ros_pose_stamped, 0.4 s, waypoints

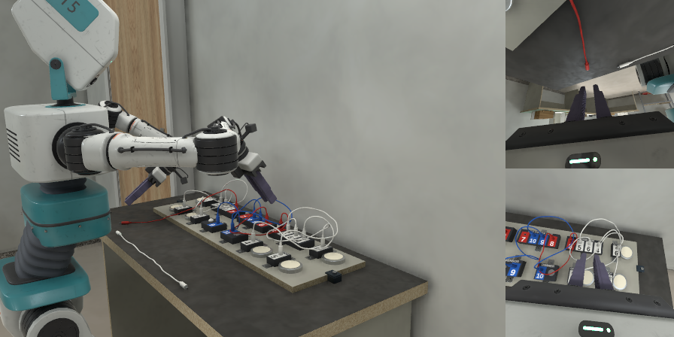R 554 -234 180, 58 -1 -82, 0 -100 2, 18. L 329 318 93, -67 35 -65, -42 -90 -4, 19. Base. Camera -234 -1322 554, 55 81 -21, 82 -56 -3
right_pose: {position: {x: 0.5539, y: -0.2343, z: 0.1803}, orientation: {x: 0.953, y: 0.001, z: 0.303, w: 0.008}}
right_gripper: {position: 0.0185}
left_pose: {position: {x: 0.3288, y: 0.3176, z: 0.0926}, orientation: {x: -0.889, y: 0.189, z: 0.403, w: 0.110}}
left_gripper: {position: 0.0185}
base: {forward: 0.0000, left: 0.0000, turn_left: 0.000}

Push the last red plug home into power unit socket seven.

right_pose: {position: {x: 0.5542, y: -0.2345, z: 0.1799}, orientation: {x: 0.953, y: 0.001, z: 0.303, w: 0.008}}
left_pose: {position: {x: 0.3186, y: 0.3269, z: 0.0419}, orientation: {x: -0.860, y: 0.214, z: 0.450, w: 0.111}}
